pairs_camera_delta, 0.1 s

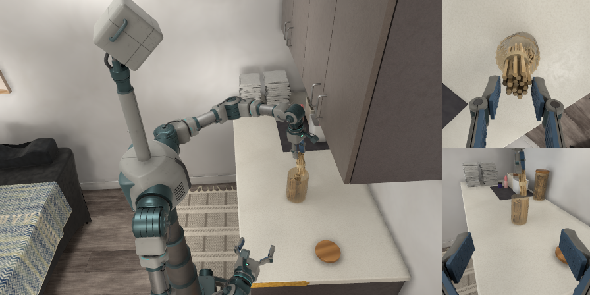R 127 332 1137, 40 -55 73, 91 14 -39, 96. L 354 25 1494, 23 75 62, -72 56 -41, 37. Base. Camera 1299, -7 -77 -64

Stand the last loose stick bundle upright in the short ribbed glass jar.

R: position x=+0 y=+0 z=+0 | L: position x=+1 y=+2 z=+1 grip=-13 | base forward=+0 left=+0 turn_left=+0.0
